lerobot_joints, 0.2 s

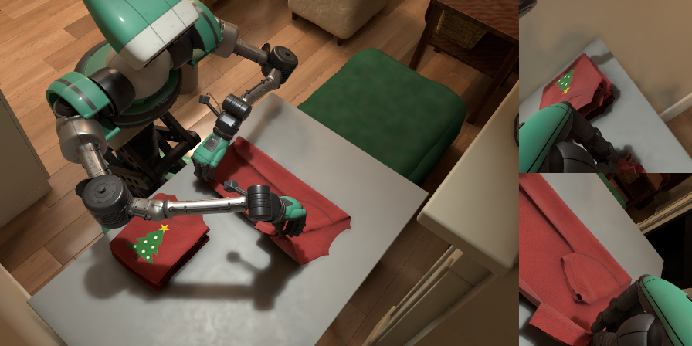R joints 111 32 -84 70 107 -72 -55, 653 -90 891, 19 -13 -97, 4 99 -12, 0, tips 15 42 125, 22 52 126, 4 50 127, -13 47 122, -28 49 109. L joints 72 38 -62 130 79 -66 -10, 352 -54 825, 0 -13 -99, 4 99 -13, 0, tips 14 -38 125, 21 -50 126, 6 -50 126, -13 -47 122, -27 -49 109. Torso joints 126. Base. Camera 897 -596 1952, -31 47 -83, 79 61 5
{"right_j1.pos": 110.9, "right_j2.pos": 31.5, "right_j3.pos": -84.4, "right_j4.pos": 70.2, "right_j5.pos": 107.4, "right_j6.pos": -71.6, "right_j7.pos": -54.5, "right_grip.pos": 0, "right_thumb_x.pos": 14.6, "right_thumb_y.pos": 42.1, "right_thumb_z.pos": 124.8, "right_index_x.pos": 22.4, "right_index_y.pos": 52.1, "right_index_z.pos": 126.1, "right_middle_x.pos": 4.4, "right_middle_y.pos": 50.2, "right_middle_z.pos": 127.3, "right_ring_x.pos": -12.5, "right_ring_y.pos": 47.3, "right_ring_z.pos": 122.1, "right_little_x.pos": -27.9, "right_little_y.pos": 48.9, "right_little_z.pos": 109.4, "left_j1.pos": 72.2, "left_j2.pos": 37.6, "left_j3.pos": -62.1, "left_j4.pos": 130.3, "left_j5.pos": 79.0, "left_j6.pos": -66.5, "left_j7.pos": -9.9, "left_grip.pos": 0, "left_thumb_x.pos": 14.2, "left_thumb_y.pos": -38.4, "left_thumb_z.pos": 125.0, "left_index_x.pos": 20.9, "left_index_y.pos": -50.3, "left_index_z.pos": 125.6, "left_middle_x.pos": 5.6, "left_middle_y.pos": -49.9, "left_middle_z.pos": 125.8, "left_ring_x.pos": -12.6, "left_ring_y.pos": -47.4, "left_ring_z.pos": 121.7, "left_little_x.pos": -27.2, "left_little_y.pos": -49.0, "left_little_z.pos": 109.5, "t1.pos": 125.9, "forward.pos": 0.0, "left.pos": 0.0, "turn_left.pos": 0.0}

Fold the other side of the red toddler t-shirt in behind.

{"right_j1.pos": 112.7, "right_j2.pos": 25.9, "right_j3.pos": -86.6, "right_j4.pos": 67.7, "right_j5.pos": 104.9, "right_j6.pos": -72.2, "right_j7.pos": -51.3, "right_grip.pos": 0, "right_thumb_x.pos": 20.0, "right_thumb_y.pos": 79.5, "right_thumb_z.pos": 103.5, "right_index_x.pos": 18.6, "right_index_y.pos": 30.5, "right_index_z.pos": 115.3, "right_middle_x.pos": 5.1, "right_middle_y.pos": 36.0, "right_middle_z.pos": 119.4, "right_ring_x.pos": -12.5, "right_ring_y.pos": 47.2, "right_ring_z.pos": 122.1, "right_little_x.pos": -27.5, "right_little_y.pos": 49.5, "right_little_z.pos": 109.4, "left_j1.pos": 68.8, "left_j2.pos": 41.5, "left_j3.pos": -60.1, "left_j4.pos": 131.6, "left_j5.pos": 81.1, "left_j6.pos": -62.5, "left_j7.pos": -13.8, "left_grip.pos": 0, "left_thumb_x.pos": 19.7, "left_thumb_y.pos": -76.8, "left_thumb_z.pos": 104.3, "left_index_x.pos": 18.8, "left_index_y.pos": -27.9, "left_index_z.pos": 115.0, "left_middle_x.pos": 5.2, "left_middle_y.pos": -38.4, "left_middle_z.pos": 119.9, "left_ring_x.pos": -12.6, "left_ring_y.pos": -47.8, "left_ring_z.pos": 121.6, "left_little_x.pos": -27.1, "left_little_y.pos": -49.0, "left_little_z.pos": 109.5, "t1.pos": 127.5, "forward.pos": -0.1, "left.pos": 0.0, "turn_left.pos": 0.0}
